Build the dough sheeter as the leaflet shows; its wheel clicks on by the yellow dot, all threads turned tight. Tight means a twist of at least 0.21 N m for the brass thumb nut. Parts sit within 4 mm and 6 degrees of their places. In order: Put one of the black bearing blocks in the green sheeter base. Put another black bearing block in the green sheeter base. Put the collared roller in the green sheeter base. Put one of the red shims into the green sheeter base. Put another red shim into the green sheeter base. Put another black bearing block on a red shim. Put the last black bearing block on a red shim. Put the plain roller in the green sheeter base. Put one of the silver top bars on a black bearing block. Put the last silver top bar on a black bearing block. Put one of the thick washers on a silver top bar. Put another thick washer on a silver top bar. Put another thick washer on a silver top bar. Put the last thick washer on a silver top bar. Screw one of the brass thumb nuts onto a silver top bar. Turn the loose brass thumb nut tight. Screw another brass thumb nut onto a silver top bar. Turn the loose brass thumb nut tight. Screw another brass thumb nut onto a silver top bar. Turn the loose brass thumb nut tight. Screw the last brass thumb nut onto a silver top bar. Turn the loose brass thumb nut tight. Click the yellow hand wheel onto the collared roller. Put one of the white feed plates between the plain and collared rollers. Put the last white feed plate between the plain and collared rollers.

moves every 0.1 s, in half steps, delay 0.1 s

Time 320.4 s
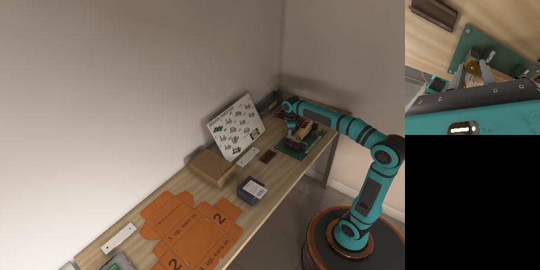C540 R601789569500600500498500600033

R501496496500368500500
R501498498500368500500
R501498498502368501500
R501498499501368501500
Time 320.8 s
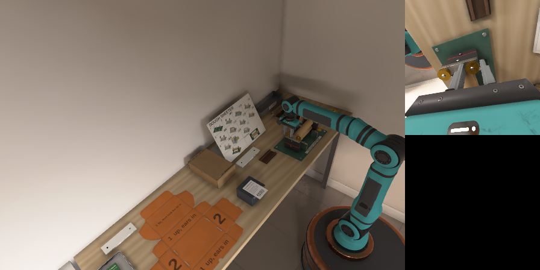C540 R601789569500600499427501568033

R501498497501368502500
R501498497500370500500
R502498498500370500500
R502496498500368500500
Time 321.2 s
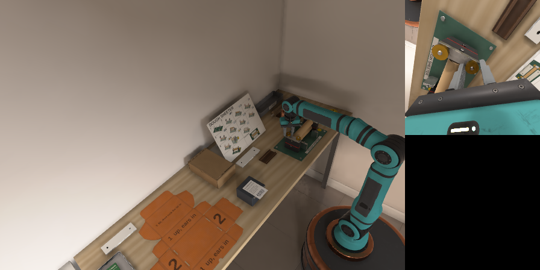C540 R601789569500600500400500494033

R503496497500368500500
R502496496500368500500
R501498498500370500500
R502498499498370501500
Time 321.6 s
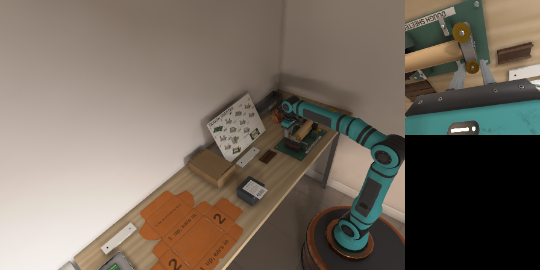C540 R601789569501600500435500424033

R501498497498370501500
R501498497500390500500
R500498498500418500500
R500498498500452500500
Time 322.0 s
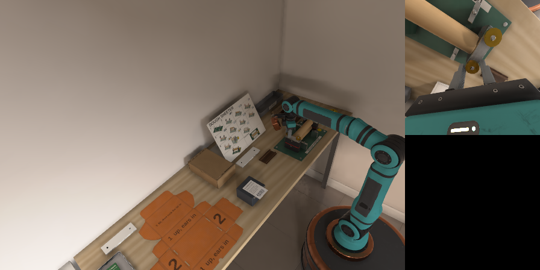C540 R601789569500600500506500400033

hold
hold
hold
R502496499500538500486
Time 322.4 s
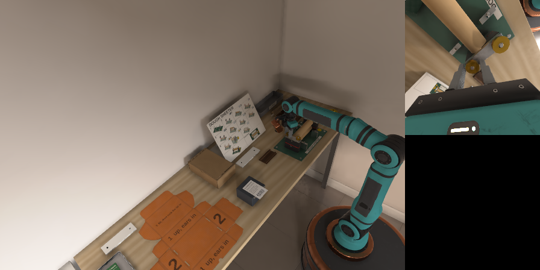C540 R601789569501600500527500404033

R502496499500578500500
R500498498500606500500
R500498496502614500500
R502498496502614500500
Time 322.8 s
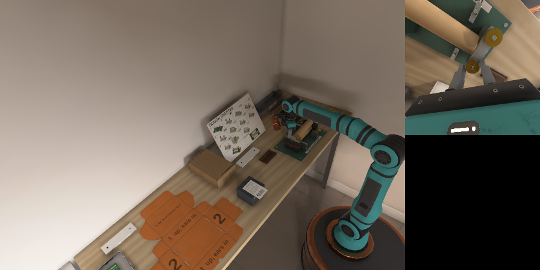C540 R601789569501600499491500400033

R501498498502610499500
R501498497500594500500
R500498497500576500500
R500498497500562500500
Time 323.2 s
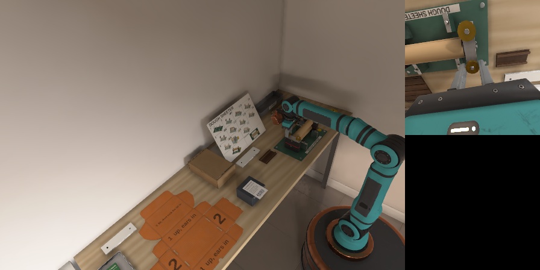C540 R601789569500600499431500427028

R501498496500558500500
R501498496500556500500
R500498496500556500500
R502498496500556500500
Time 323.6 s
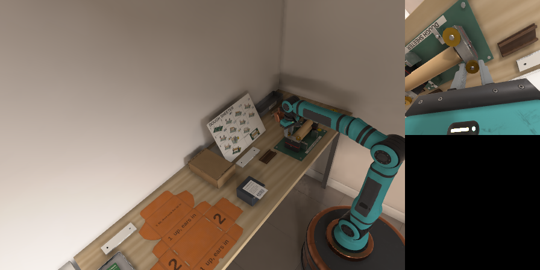C540 R601789570500600499410500457028

R501498496500556500500
R501498496500556500500
R501498496500556500500
R500498496500556500500
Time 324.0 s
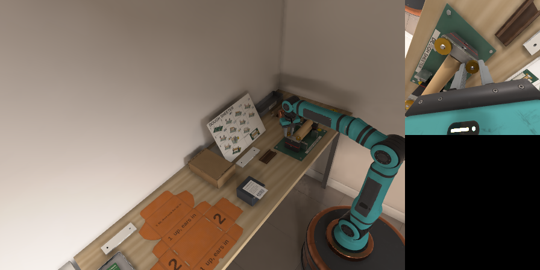C540 R601789570500600499400500490028

R500498496500556500500
R500498496500556500500
R499498496500558500500
R499498496500556500500
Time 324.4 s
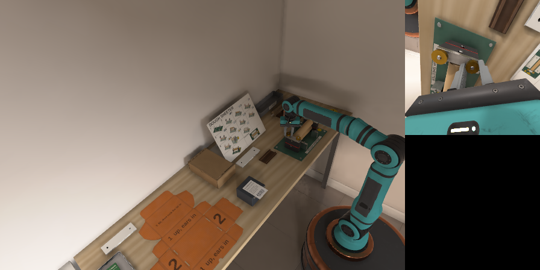C540 R601789570500600500403500525028

R499498496500556500500
R500498496500556500500
R500498496500556500500
R499498496500556500500
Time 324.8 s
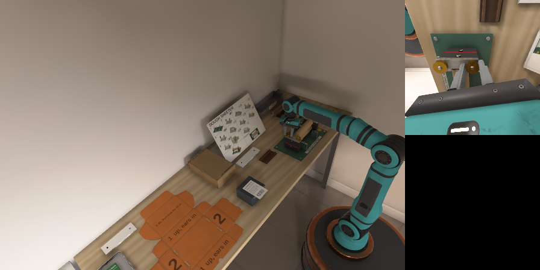C540 R601789570500600500417500556028

R499498496500556500500
R500498497500556500500
R500498497500556500500
R500498497500556500500
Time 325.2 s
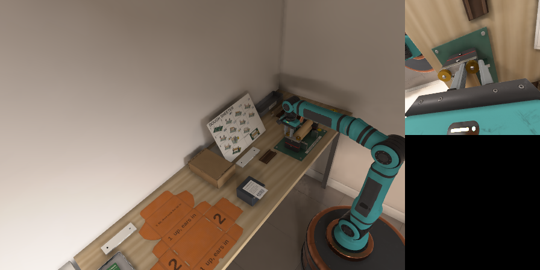C540 R601789569500600500441500581028

R499496497500556500500
R499496497500556500500
R499496497500558500490
R499498498500558500500
